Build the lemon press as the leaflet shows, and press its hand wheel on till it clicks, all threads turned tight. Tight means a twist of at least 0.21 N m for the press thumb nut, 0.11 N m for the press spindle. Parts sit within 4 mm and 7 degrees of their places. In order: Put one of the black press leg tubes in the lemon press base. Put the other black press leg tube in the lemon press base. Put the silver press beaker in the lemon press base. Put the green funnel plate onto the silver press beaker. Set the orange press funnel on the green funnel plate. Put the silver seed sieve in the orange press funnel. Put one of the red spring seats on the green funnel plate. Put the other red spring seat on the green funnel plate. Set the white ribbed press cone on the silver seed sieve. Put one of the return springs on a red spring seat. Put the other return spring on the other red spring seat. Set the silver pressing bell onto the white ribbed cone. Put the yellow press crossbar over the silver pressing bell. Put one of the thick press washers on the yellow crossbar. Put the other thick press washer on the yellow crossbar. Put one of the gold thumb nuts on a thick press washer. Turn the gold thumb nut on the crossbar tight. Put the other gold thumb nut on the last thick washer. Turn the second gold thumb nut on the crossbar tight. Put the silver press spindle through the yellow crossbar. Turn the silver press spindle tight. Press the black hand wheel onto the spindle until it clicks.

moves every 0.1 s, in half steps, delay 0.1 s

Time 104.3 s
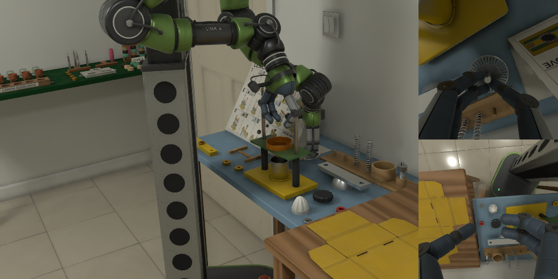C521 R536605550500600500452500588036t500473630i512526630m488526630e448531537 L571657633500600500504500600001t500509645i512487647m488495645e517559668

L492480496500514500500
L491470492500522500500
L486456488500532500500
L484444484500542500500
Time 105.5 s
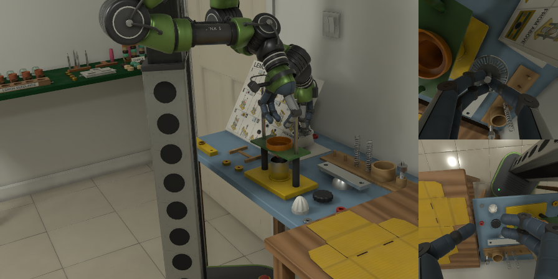C521 R535605550500600500452500588036t500473630i512526630m488526630e448531537 L564636626500600500560500580001t500509645i512487647m488495645e507558681

L471458476498550501500
L470464472498552501500
L465474469500552500500
L462484466500552500500
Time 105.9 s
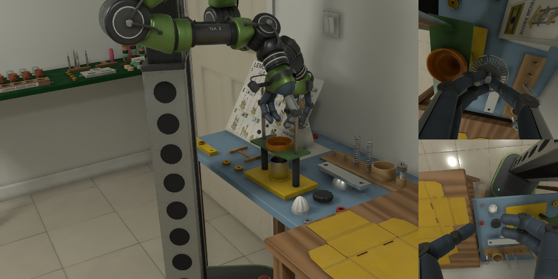C521 R535605550500600500452500588036t500473630i512526630m488526630e448531537 L559628621499600499582501557001t500510645i512488647m488495645e505557686

L457492464500550500500
L452496463500550500500
L450500462500550500500
L450502462500552500500
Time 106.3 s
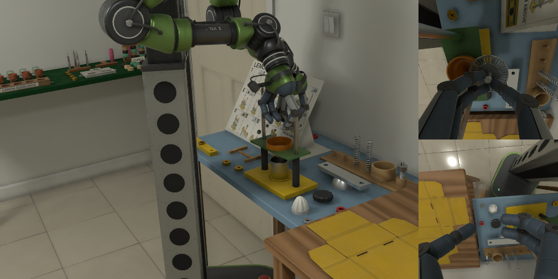C521 R535605550500600500452500588036t500473630i512526630m488526630e448531537 L553626615500600500595500532001t500510645i512488647m488495645e507557689

L450502462500550500500
L453502465500548500500
L462514472498538501500
L473524481498528501500
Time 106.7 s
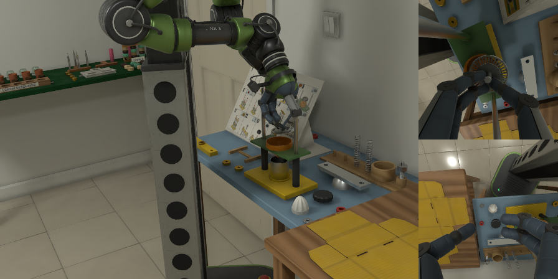C521 R535605550500600500452500588036t500473630i512526630m488526630e448531537 L545627609500600501600500505001t500510645i512488647m488495645e509557691

L484524490498516501500
hold
L497506499
hold
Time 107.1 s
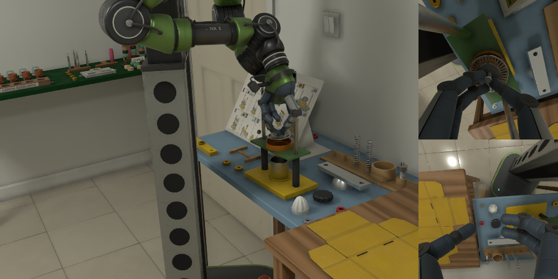C521 R535605550500600500452500588036t500473630i512526630m488526630e448531537 L542630607500600500600500495001t500510645i512488647m488495645e510557691

hold
hold
L502504499506500504500
L503510497509500510500
L503516495509500510500
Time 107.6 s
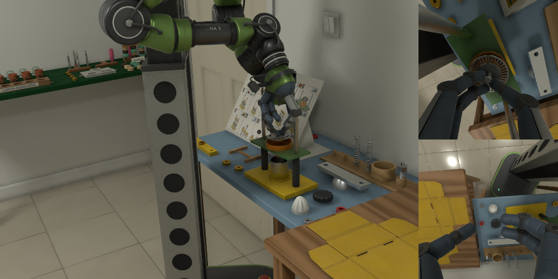C521 R535605550500600500452500588036t500473630i512526630m488526630e448531537 L542630608499600501600501495001t500510645i512488647m488495645e510557691

L503518497
L500514500
L500508500
hold
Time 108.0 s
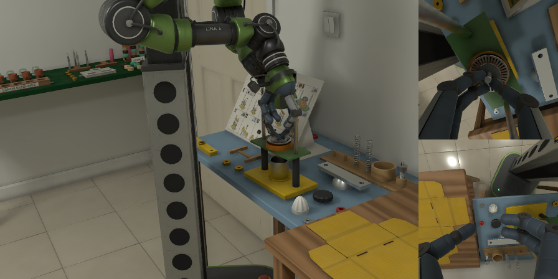C521 R535605550500600500452500588036t500473630i512526630m488526630e448531537 L542633607495600505600505495001t500510645i512488647m488495645e510558688

hold
hold
hold
L501504502
L501508502
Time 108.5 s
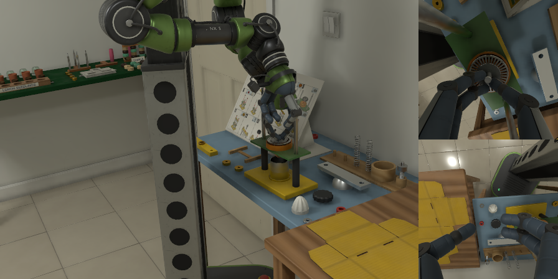C521 R535605550500600500452500588036t500473630i512526630m488526630e448531537 L542633607495600505600505495001t500510645i512488647m488495645e510558687

L501512502
L500514500
L500514500
L500516500
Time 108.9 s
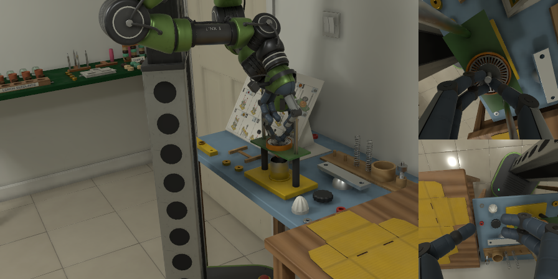C521 R535605550500600500452500588036t500473630i512526630m488526630e448531537 L542635607495600505600505495001t500510645i512488647m488495645e510558687

hold
hold
hold
hold
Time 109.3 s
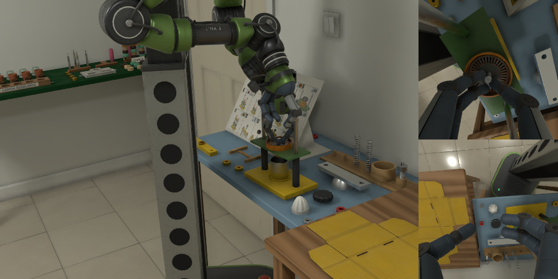C521 R535605550500600500452500588036t500473630i512526630m488526630e448531537 L542637607495600505600505495001t500510645i512488647m488495645e511558687

R516520505500516500500 Lt500498499i500505498
R536546507500532500500 Lt500499500i500501500
R561576512500554500500 Lt500501500i500499500m500499500
R576596515498568501500 L501496502t500503500i500497500m500497500
R587608516498578501500 L501484502t500504499i500496499m500495500
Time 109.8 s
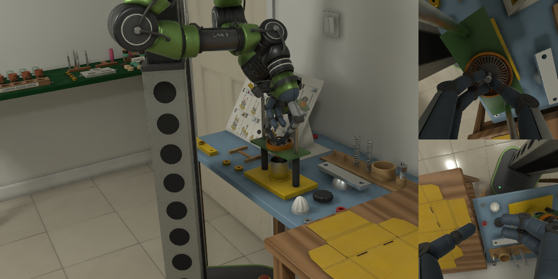C521 R538609551500600500461500592036t500473630i512526630m488526630e454537541 L542637607495600505600505495002t500510646i512487647m488495645e511558687

R590612517498582501500 L503466503501498502500t500507500i500494500m500491501
R592614517500582500500 L519448519500486500500t500509500i500493500m500487501
R590614517500582500500 L538436538500472500500i500495500
R590614517500582500500 L555434566500456500500t500505500m500492501
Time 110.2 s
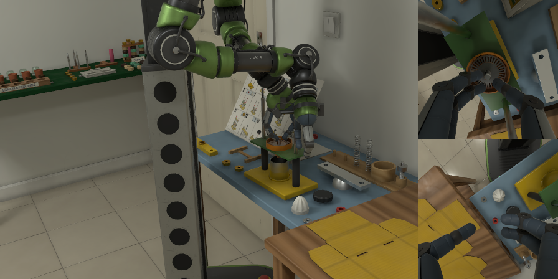C521 R554628554500600500508500600036t500473630i512526630m488526630e474551550 L543633608495600504600505497016t500517645i512481647m488487645e510557688

R590612517500582500500 L562440589499444498500
R592608517500582500500 L554444609499438498500
R587602516500580500500 L539446620499436496500
R567594512498562501500 L516446627501438496500
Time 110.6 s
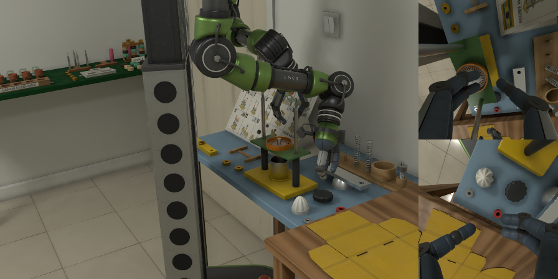C521 R566645556500600500546500589036t500473630i512526630m488526630e499558558 L551624617494600503598505520026t500522645i512479647m488480646e504556693

R540582508498540501500 L496448630500440494500
R516556503500520500500 L481448630500440494500
L473450631500440494500
R498510501 L470450629503440495500
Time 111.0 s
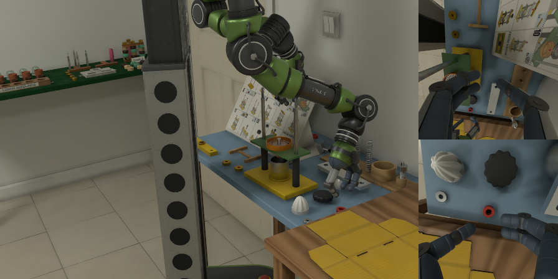C521 R578661558499600500573501568036t500473630i512526630m488526630e518559561 L554614640496600499583503555026t500522645i512479647m488480646e493551702

L472452622503442495500
L478460602503450497500
L485470576503462497500
L489482545502476499500
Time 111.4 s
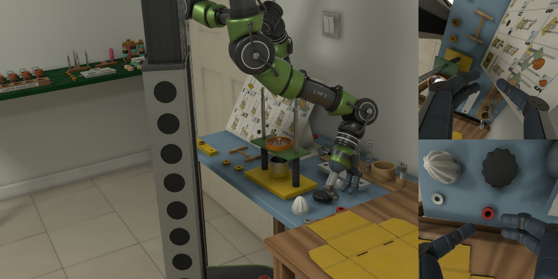C521 R578662558500600500574500567036t500473630i512526630m488526630e520559561 L550607660499600499562501579026t500522645i512479647m488480646e477544705

L495490523502488499500
hold
hold
hold
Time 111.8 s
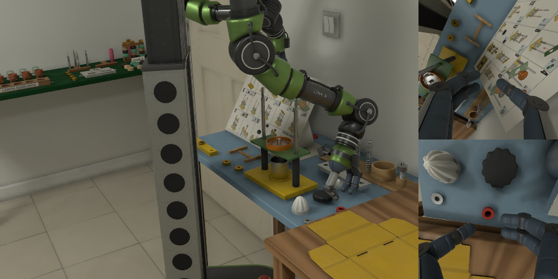C521 R578662558500600500574500568036t500473630i512526630m488526630e519559561 L549605666500600500553501585026t500522645i512479647m488480646e471542703

L497500499
hold
hold
Lt500503501i500498501m500497501
Lt500515504i500485503m500484504
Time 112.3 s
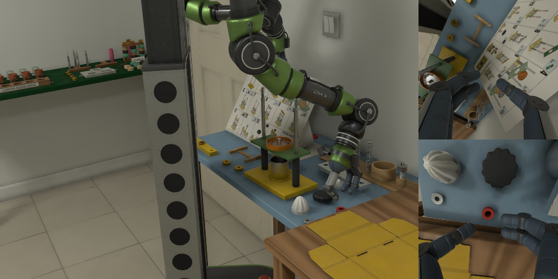C521 R578662558500600500574500568036t500473630i512526630m488526630e519559561 L549605666500600500553500585026t500522645i512479647m488480646e471542703

Lt500533504i500467503m500465504
Lt500543501i500455500m500456501
Lt500539496i500463497m500461496
Li500476495
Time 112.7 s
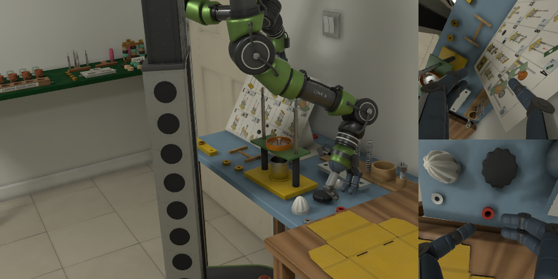C521 R578662558500600500574500568036t500473630i512526630m488526630e519559561 L549605666500600500553500585084t500551650i512450651m488450651e471542703

Li500489497
hold
hold
R499516498
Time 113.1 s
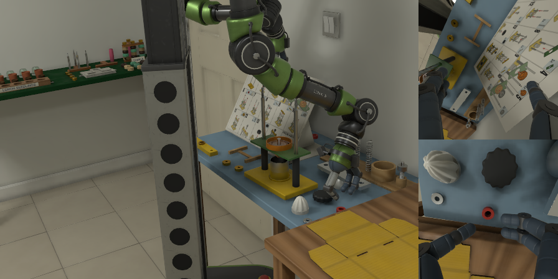C521 R578662558500600500574500568036t500473630i512526630m488526630e519559561 L549605666500600500553500585126t500575645i512426647m488427647e471542703

R497534499
R497550499
R497556499
R499550498
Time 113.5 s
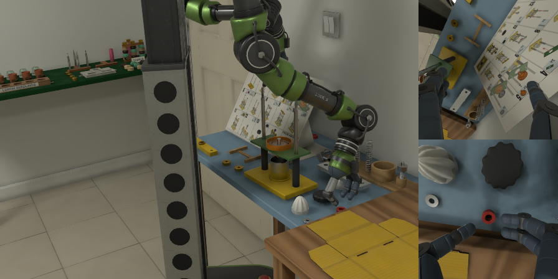C521 R577666558500600500574500568036t500473630i512526630m488526630e523558561 L549605666500600500553500585126t500575645i512426647m488426647e471542703

R499540498
R497524499
hold
hold
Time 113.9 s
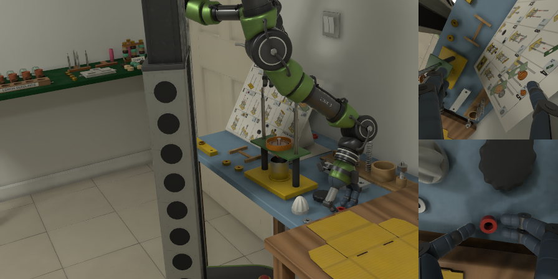C521 R577674558500600500574500568036t500473630i512526630m488526630e530557562 L549605666500600500553500585126t500575645i512426647m488426647e471542703

hold
hold
Rt500508500i500492500m500492500 Lt500491500i500508500m500509500
Rt500512500i500488500m500488500 Lt500488500i500512500m500512500
Rt500512500i500488500m500488500 Lt500488500i500511500m500512500
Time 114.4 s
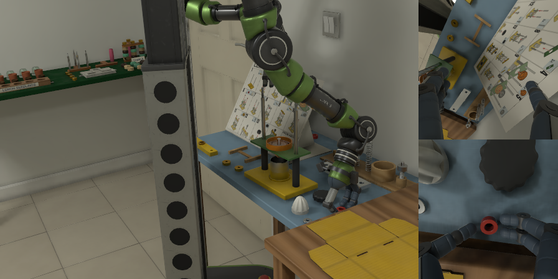C521 R577674558500600500574500568030t500476630i512523630m488523631e530557562 L549605666500600500553500585123t500570646i512431647m488431647e471542703

Rt500502499i500499500m500499500 Lt500489500i500510500m500511500
Rt500502498i500499499m500499499 Lt500489500i500511500m500511500
Rt500504497i500498498m500498498 Lt500489500i500511500m500511500
Lt500489500i500511500m500511500
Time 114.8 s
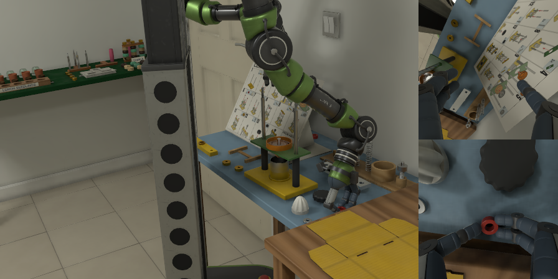C521 R577674558500600500574500568019t500482629i512518630m488518631e530557562 L549605666500600500553500585094t500556646i512444647m488446647e471542703

Ri500497499m500496499 Lt500489497i500511498m500511496
Lt500489493i500511494m500511492
Lt500488487i500512489m500513486
Rt500504499i500496499m500496498 Lt500488486i500513485m500512487
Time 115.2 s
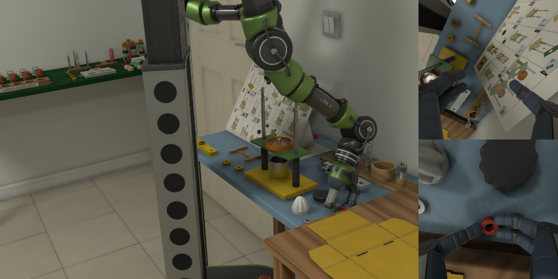C521 R577674558500600500574500568017t500483629i512517630m488517631e530557562 L549605666500600500553500585066t500542641i512459643m488460642e471542703

Lt500489490i500511489m500511491
Lt500498499i500499500m500499500
Lt500498498i500500499m500501499
Lt500496499i500502498m500503499
Lt500498498i500503496m500503498
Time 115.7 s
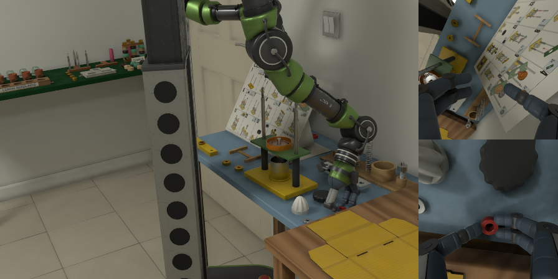C521 R577674558500600500574500568017t500483629i512517631m488517631e530557562 L549605666500600500553500585047t500532631i512467634m488469633e471542703

Lt500497499i500503498m500504499
Lm500501500
Lt500496499i500502500m500502500
Lt500499500i500501500m500501500
R500496500 Lt500497499i500502499m500503499
R500488500 Lt500501500i500502500m500501500
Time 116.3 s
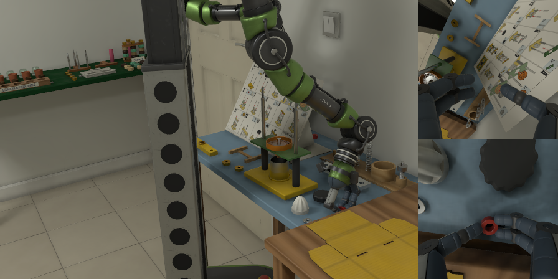C521 R577674558500600500574500568017t500483629i512517631m488517631e530557562 L549605666500600500553500585037t500527629i512472630m488474631e471542703

R500474500
R500456500 Lt500501501m500499501
R497444499 Lm500499500
R497440499
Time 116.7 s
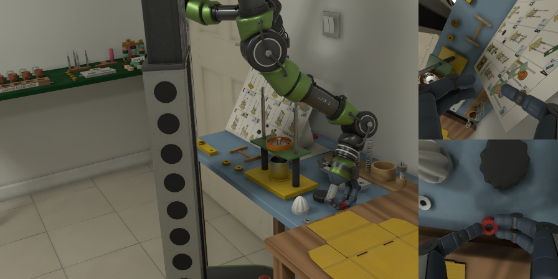C521 R578670558500600500574500568017t500483629i512517631m488517631e527558562 L549605666500600500553500585036t500527629i512474630m488474631e471542703

R496450499
R497468499
hold
hold
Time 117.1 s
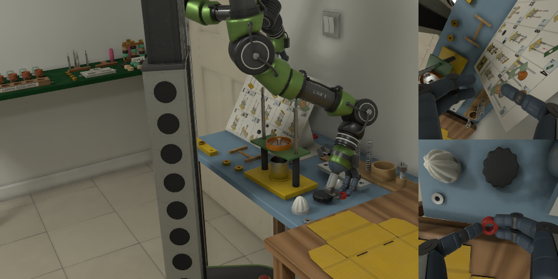C521 R577662558500600500574500568017t500483629i512517631m488517631e519559561 L549605666500600500553500585036t500527630i512474630m488474630e471542703

hold
hold
R496496501500498500500
R492492501500494500500
R484482503500484500500
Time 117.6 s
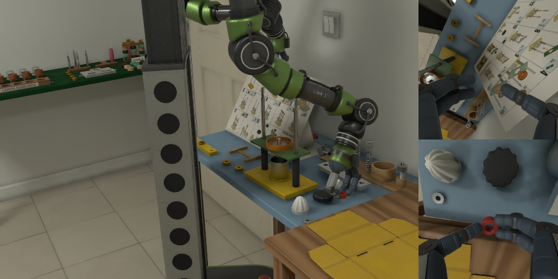C521 R577662558500600500574500568017t500483629i512517631m488517631e519559561 L549605666500600500553500585036t500527630i512474630m488474630e471542703

R476472504500476500500
R466460505500466500500
R458450505500458500500
R454444507500454500500
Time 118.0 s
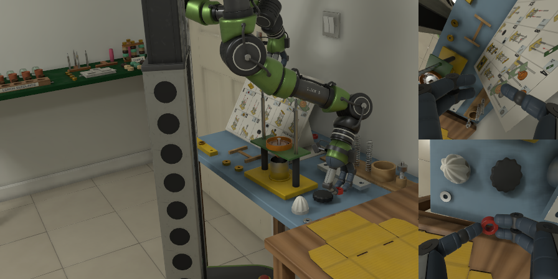C521 R575659558500600500567500574017t500483629i512517631m488517631e512559560 L549605666500600500553500585036t500527630i512474630m488474630e471542703

R452442507500452500500
R452440507500450500500
R452440507500450500500
R452438507500450500500
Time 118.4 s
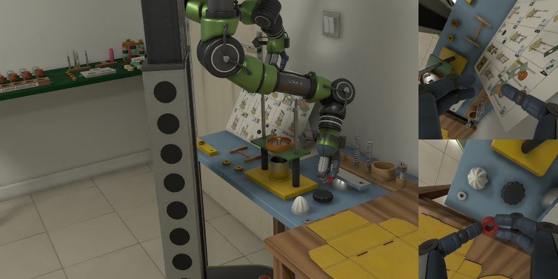C521 R567649560500600500544500590017t500483629i512517631m488517631e498558557 L549605666500600500553500585036t500527630i512474630m488474630e471542703

R454438508500450500500
R456438512500450500500t500503499i500496497
R458438514500450500500
R461438515500452500500
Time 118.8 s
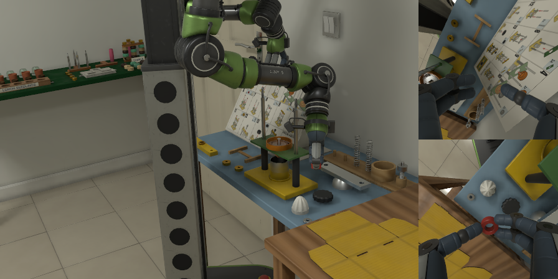C521 R560639561500600500517500599017t500483629i512517631m488517631e486556551 L549605666500600500553500585036t500527630i512474630m488474630e471542703

R463436516500452500500
R466436519502450499500
R471436522502450499500
R476436524502450499500
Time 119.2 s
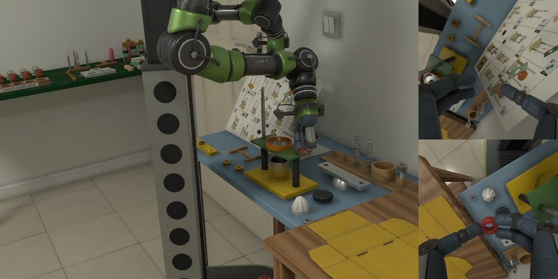C521 R553629564500600500490500599017t500483629i512517630m488517631e478552543 L549605666500600500553500585036t500527630i512474630m488474630e471542703

R480434528500450500500
R482434529500450500500
R485432532500450500500
R490434535500452500500
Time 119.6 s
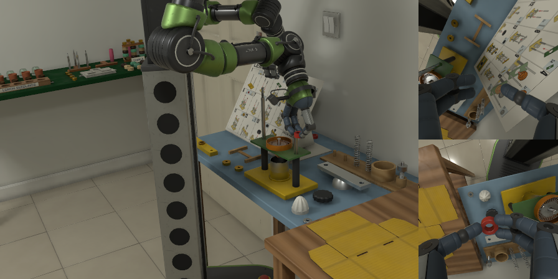C521 R550618568500600500463500593017t500483629i512517630m488517631e476548533 L549605666500600500553500585036t500527630i512474630m488474630e471542703

R493434536500452500500
R496434539500450500500
R498434540502450499500
R501436542502450499500
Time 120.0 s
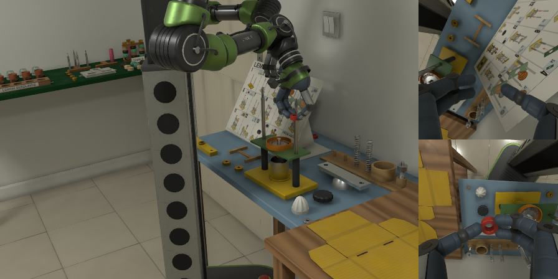C521 R549609573501600500442501581017t500483629i512517630m488517631e478547526 L549605666500600500553500585036t500527630i512474630m488474630e471542703

R504440545500450500500
R507444548500450500500
R513446553500452500500
R516452556500452500500
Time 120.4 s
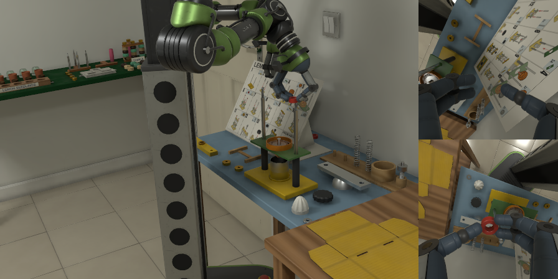C521 R549598581501600500419501559017t500483629i512517630m488517631e483547523 L549605666500600500553500585036t500527630i512474630m488474630e471542703

R518462557500454500500
R515484548500462500500
R512504536500472500500
R507512521
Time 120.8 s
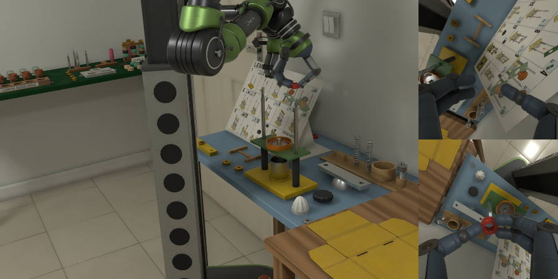C521 R552591590501600500407501537017t500483629i512517630m488517631e488550525 L549605666500600500553500585036t500527630i512474630m488474630e471542703

R503510510
hold
hold
hold
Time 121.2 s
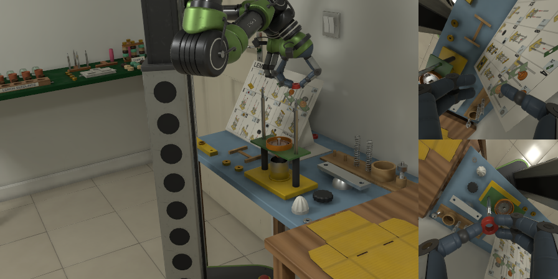C521 R552593592501600500405501531017t500483629i512517630m488517631e489550526 L549605666500600500553500585036t500527630i512474630m488474630e471542703

hold
R500504500503500503500
R502510499508500506500
R501520497
R499528498
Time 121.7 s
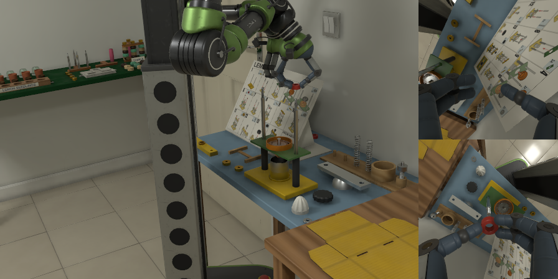C521 R552593592500600501405500530017t500483629i512517630m488517631e488550527 L549605666500600500553500585036t500527630i512474630m488474630e471542703

R499532498
R500536500
R500540500i500497499m500495497
R500546500
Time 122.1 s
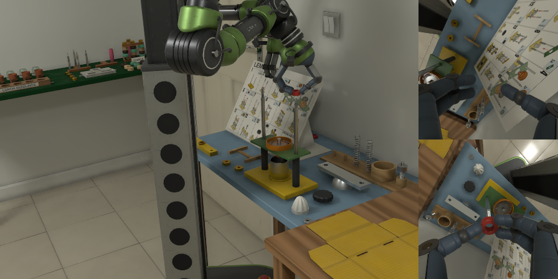C521 R552598592498600503405497530017t500483629i512517630m488517631e486550526 L549605666500600500553500585036t500527630i512474630m488474630e471542703

R500548500
R500548500
R500534500
hold
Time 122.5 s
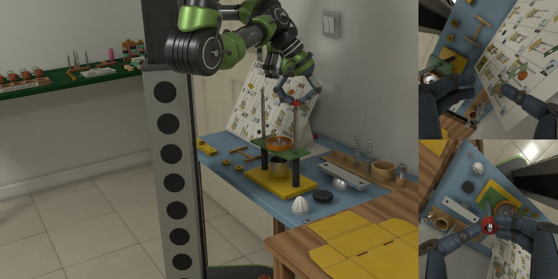C521 R553606592498600503405497531017t500483629i512517630m488517630e486549526 L549605666500600500553500585036t500527630i512474630m488474630e471542703

hold
hold
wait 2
R497504499
R497508499
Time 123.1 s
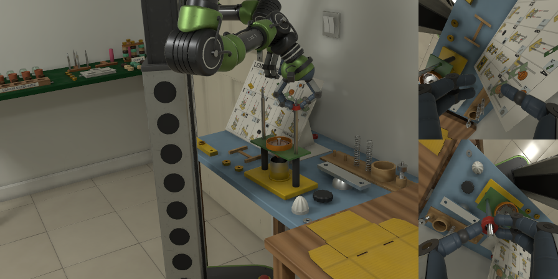C521 R553608592498600504405497530017t500483629i512517630m488517630e486549526 L549605666500600500553500585036t500527630i512474630m488474630e471542703

R497510499
R500510500
hold
R500504500
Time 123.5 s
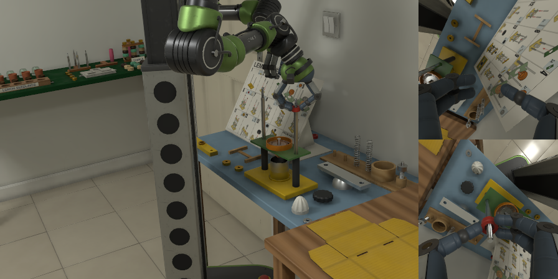C521 R552610592498600504405497530017t500483629i512517630m488517630e486549526 L549605666500600500553500585036t500527630i512474630m488474630e471542703

hold
hold
R499516498505500503500
R499528498513500502500
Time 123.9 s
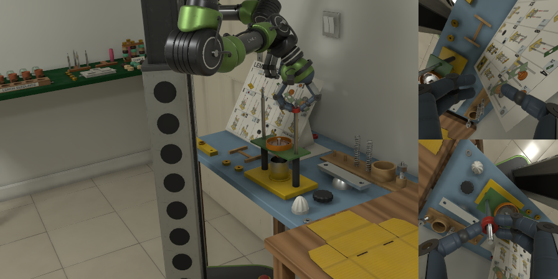C521 R552610592498600504405497530017t500483629i512517630m488517630e486549526 L549605666500600500553500585036t500527630i512474630m488474630e471542703

R499532498526502502500
R499526498536502501500
R499518498543504503500
R499514496547502502500
